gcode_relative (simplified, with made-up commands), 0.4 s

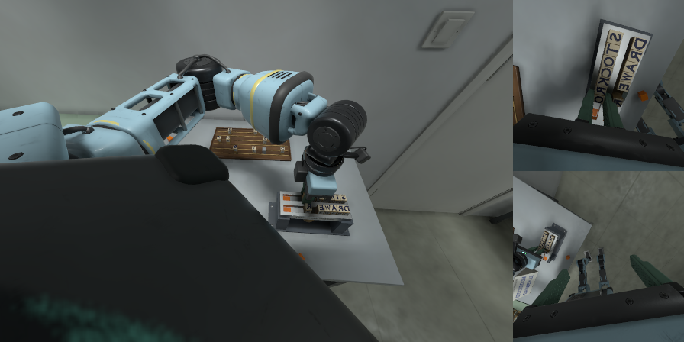R 402 -158 394, 0 0 -100, 0 -100 0, 110. L 414 146 100, 0 0 -100, -70 -72 0, 17. Base. Head 50 51. Camera 172 58 479, 41 48 -78, 76 -65 0

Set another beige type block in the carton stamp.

T2 G91 G1 X0.3 Y-0.4 Z-0.9 A0.0 B0.0 C0.0 S26.9
